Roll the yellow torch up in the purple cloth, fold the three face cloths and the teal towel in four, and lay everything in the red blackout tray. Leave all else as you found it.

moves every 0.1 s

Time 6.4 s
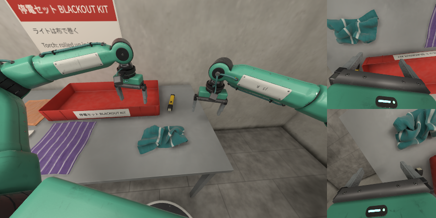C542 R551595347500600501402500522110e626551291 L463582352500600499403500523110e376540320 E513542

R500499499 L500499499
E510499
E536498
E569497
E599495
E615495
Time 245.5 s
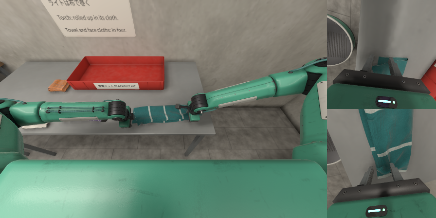C556 R539651338498597525493474596050e621553313 L448652329498597526493474596044e360578294 E500555

R500496498 L500490497
R500491497 L501481495500499500500
R501486495 L501476497499493499500
R501484494 L501478500497487497500e500490504
R502483495 L501484504496484496500
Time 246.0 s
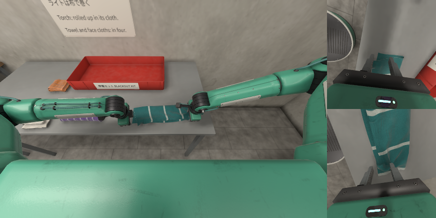C556 R539646337498597526493474596050e623551312 L448644328498597523483477596044e360575295 E500555

R503483497 L501489507496482496500
R507484499499500500500 L501494508495481496500
R509486501497500500500 L501495508495481496500
R512488503497500500500 L501496508496481495500
R513490505497500500500 L501496508496482495500
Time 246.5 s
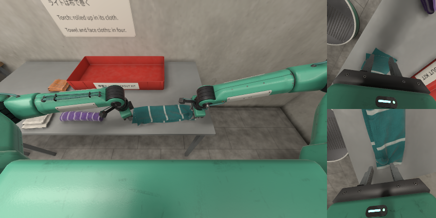C556 R543638337498597523493477597050e627546308 L448640332499599515451487586044e361575297 E500555

R514492506496500499500e507491493 L501497508496482496500
R514493506496500499500e505491494 L501498508496481497500
R514493506496500500500 L501498508496481497500
R514493506496500500500 L501499508497481497500
R515494507496500500500 L501500507497481497500
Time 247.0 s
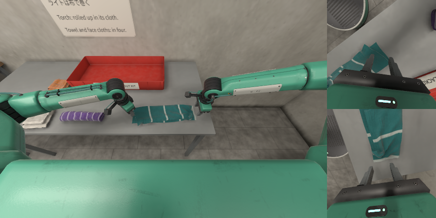C556 R550635340498599515493484599050e631542303 L449639337501600507424496565044e362576298 E500555

R515495507497500499500 L501500506497481497500e503501503
R515495507497500499500 L500501506497481497500
R515496506496500500500 L500502506498480498500
R515496506496500500500 L501503505498480499500
R515497507496500499500 L501503505498481499500
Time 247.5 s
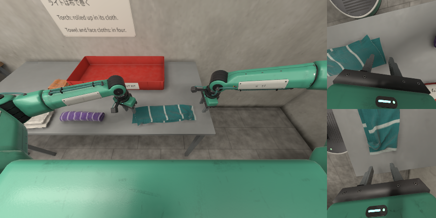C556 R558633344499600509493491599050e635542299 L449640341504600503406502534044e364578299 E500555

R515497507496500499500 L501504505498481499500
R514497507496500500500 L500504505498481499500
R514496506497500500500 L501503505499482499500
R512497505497500500500 L501502504499484499500
R510497503 L500502503499488499500
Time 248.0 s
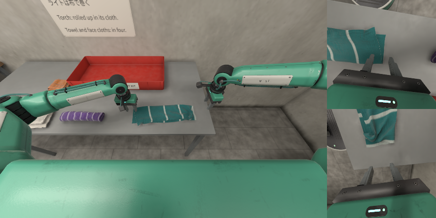C556 R565632348499600502492498600050e637542297 L449642344504600501400504501044e365581299 E500555

R507498503498500499500e498497502 L500501502499491499500
hold
R500499500 L500500500500498500500
L499500499
hold
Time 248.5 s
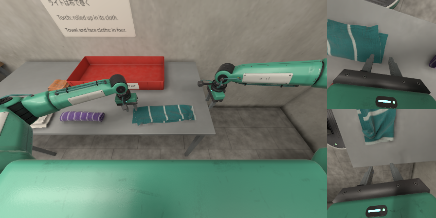C556 R567631349500600500492500600050e637541297 L450643344505600500400505492044e365581299 E500555

R499499498500500500496 L500499498500500500496
R494501497 L502500495
R488503494500500500496 L505501490500500501496
R481505491 L508503485
R476505489 L511503481500501501500e504501504
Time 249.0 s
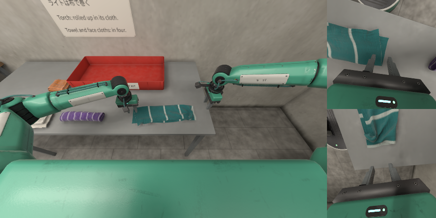C556 R564632348500600500492500600043e634542300 L451644342504600500400504492035e366582300 E500555

R474506488 L512504479500501501500
R474507488 L512503480500500502500
R474508488 L512504480
R475507489500500500497e483501516 L512503480500500501500
R478509490e484502515 L510503481500500501500
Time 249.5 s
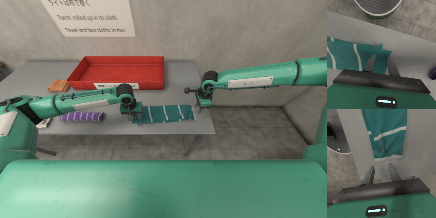C556 R550636342500600500492500600043e627543308 L457646332502600500400502493035e369584301 E500555

R482511491e485505513 L509503483500500501500
R487511493 L508502487500500501500
R491508495 L506502490
R496503498
hold
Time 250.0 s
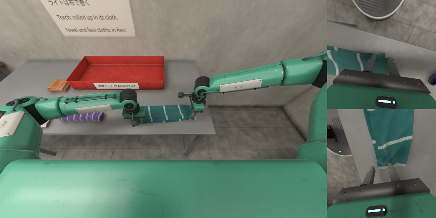C556 R543641339500600500492500600040e622545312 L461647325500600500400500493035e371586303 E500555

R500500499
L500499499
hold
hold
R500499499500496500496 L500500499
R500500499500491500500
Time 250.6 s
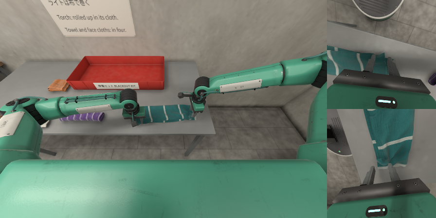C556 R543642339500600500490500600036e622545312 L461647325500600500400500493035e371586303 E500555

R500501498501486500496 L500502499
R500501498501482500500 L501502499
R500501498500481501500 L501502499
R500501498500481501500 L500502499
R500502498500480500500e498498502 L500502499
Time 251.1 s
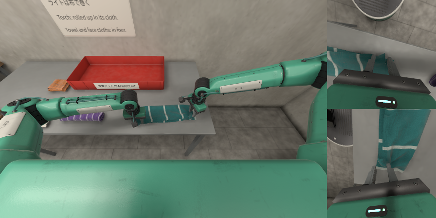C556 R543643339499600500461500592032e622545312 L461649325500600500400500493035e371587303 E500555

R500502498500480500500 L500502499
R500501498500481500500 L500502499
R500501498500481500500 L500503499
R500501498500480500500 L501502499
R500502498500480500500 L501502499
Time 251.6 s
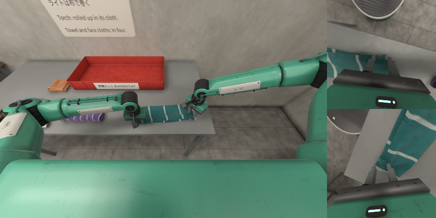C556 R543644338500600500431500572032e621545312 L461651325500600500400500493035e371588302 E500555

R500502498500481500500 L500502499
R499501498500481500500e498497502 L500502499
R499501498500481500500 L500502499
R500501498501481500500 L501502499
R501502498500481500500 L501502499
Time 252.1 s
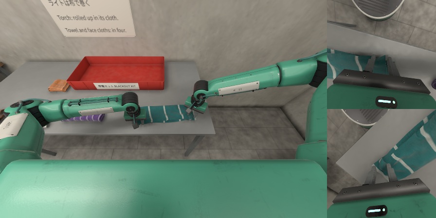C556 R543645337500600500410500544032e620545313 L462652325500600500400500493035e372589302 E500555

R501502498500480500500 L500502499
R500502498500480500500 L500503498
R499502497500481500500 L500503498
R500503497500481500500e497499502 L500502499
R500504498500481500500 L500501499
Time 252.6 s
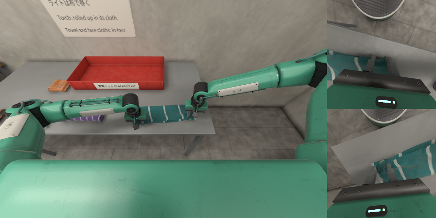C556 R543647337500600500400500509032e620545313 L462654324500600500400500493035e372590302 E500555

R500507499500485500500 L500501499
R500511498500490500500 L501501499
R500512498 L501502499
R500509498 L500501499
R500507499 L500502499
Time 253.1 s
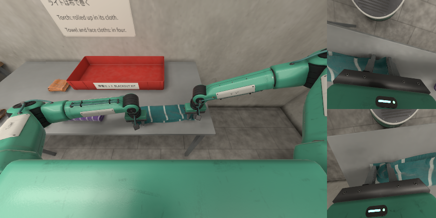C556 R543652336500600500400500493032e618547315 L462655324500600500400500493035e372590302 E500555

R500506499e501511500 L500504499
R500505499e505513498 L500505499
R500504499e504513498 L500504499
L500503499
R500501499
